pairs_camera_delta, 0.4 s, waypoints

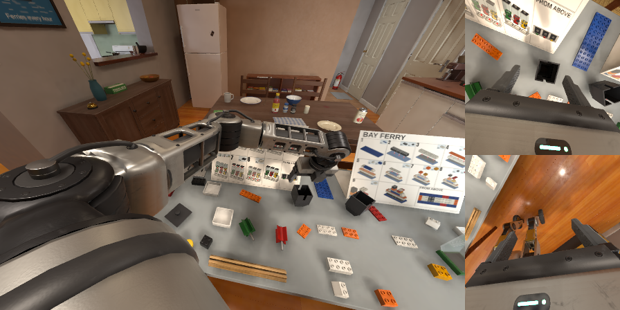R 347 319 112, 0 79 61, 71 43 -56, 110. L 266 90 577, 1 54 84, 100 2 -2, 86. Base. Head 45 38. Camera 581, 0 -79 -61

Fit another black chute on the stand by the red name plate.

R: position x=+0 y=-1 z=+1 | L: position x=+20 y=+26 z=+12 rotation rx=+0.2 ry=+0.2 rz=-0.1 | base forward=+0 left=+0 turn_left=+0.0
